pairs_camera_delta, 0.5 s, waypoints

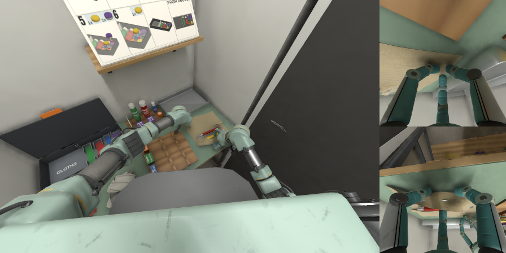R 172 82 808, -20 18 96, -97 -13 -18, 53, tips 0 -35 147, 30 17 147, -30 17 146. L -19 -31 892, 13 11 99, -99 0 13, 14, tips 0 15 146, 13 -8 147, -13 -7 147. Base. Head -5 55. Camera 1532, 0 -57 -82

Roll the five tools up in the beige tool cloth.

R: position x=-4 y=-4 z=+6 rotation rx=-0.1 ry=-0.2 rz=+0.1 grip=-37 thumb thumb_x=+0 thumb_y=+17 thumb_z=-5 index index_x=-19 index_y=-11 index_z=-7 middle middle_x=+19 middle_y=-11 middle_z=-6 | L: position x=-3 y=+3 z=+3 rotation rx=-0.1 ry=-0.4 rz=+0.2 grip=+5 thumb thumb_x=+0 thumb_y=+0 thumb_z=+0 index index_x=+9 index_y=+1 index_z=+3 middle middle_x=-1 middle_y=+0 middle_z=+0 | base forward=+0 left=+0 turn_left=+0.0
